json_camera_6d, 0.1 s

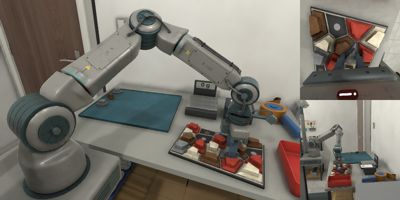R 278 174 612, 1 90 43, -21 43 -88, 33. Base. Camera 455, -1 -90 -43
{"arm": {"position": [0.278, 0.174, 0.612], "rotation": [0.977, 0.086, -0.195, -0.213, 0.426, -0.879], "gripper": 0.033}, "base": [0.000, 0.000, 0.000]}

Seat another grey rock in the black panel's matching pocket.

{"arm": {"position": [0.278, 0.176, 0.612], "rotation": [0.977, 0.086, -0.195, -0.213, 0.426, -0.879], "gripper": 0.000}, "base": [0.000, 0.000, 0.000]}
